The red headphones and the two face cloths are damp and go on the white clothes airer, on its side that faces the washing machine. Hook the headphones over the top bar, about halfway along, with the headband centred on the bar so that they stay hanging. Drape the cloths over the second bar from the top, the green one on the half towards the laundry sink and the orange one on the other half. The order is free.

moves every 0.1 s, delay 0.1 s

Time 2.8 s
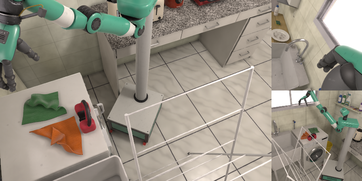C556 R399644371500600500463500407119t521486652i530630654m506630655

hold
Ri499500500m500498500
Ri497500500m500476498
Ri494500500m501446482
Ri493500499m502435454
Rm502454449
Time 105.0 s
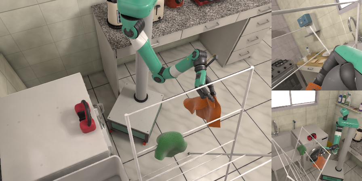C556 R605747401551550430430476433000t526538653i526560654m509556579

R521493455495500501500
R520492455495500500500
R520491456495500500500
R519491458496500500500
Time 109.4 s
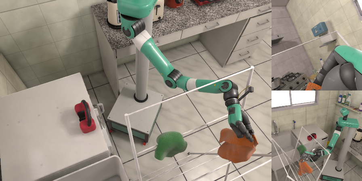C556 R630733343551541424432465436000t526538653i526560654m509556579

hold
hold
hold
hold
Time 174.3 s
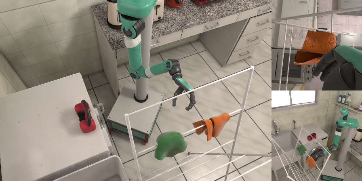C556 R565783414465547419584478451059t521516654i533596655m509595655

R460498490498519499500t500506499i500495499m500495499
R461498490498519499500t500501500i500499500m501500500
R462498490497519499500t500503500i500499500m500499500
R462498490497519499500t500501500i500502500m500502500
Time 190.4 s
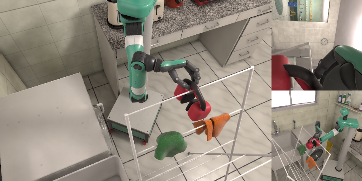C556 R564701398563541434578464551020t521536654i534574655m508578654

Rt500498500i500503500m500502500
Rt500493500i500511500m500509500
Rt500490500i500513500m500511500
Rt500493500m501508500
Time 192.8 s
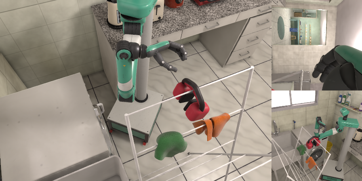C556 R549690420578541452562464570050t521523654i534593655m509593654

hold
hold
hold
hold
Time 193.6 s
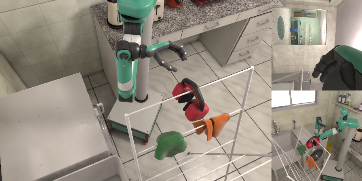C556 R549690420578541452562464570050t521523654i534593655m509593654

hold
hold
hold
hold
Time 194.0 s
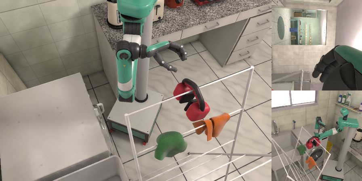C556 R549690420578541452562464570050t521523654i534593655m509593654

hold
hold
hold
hold
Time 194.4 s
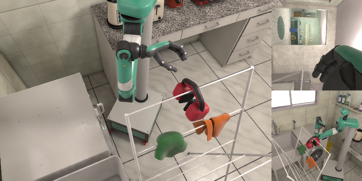C556 R549690420578541452562464570050t521523654i534593655m509593654

hold
hold
hold
hold
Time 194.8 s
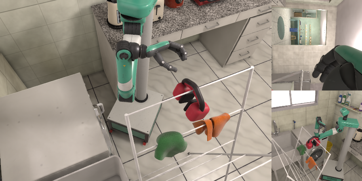C556 R549690420578541452562464570050t521523654i534593655m509593654

done
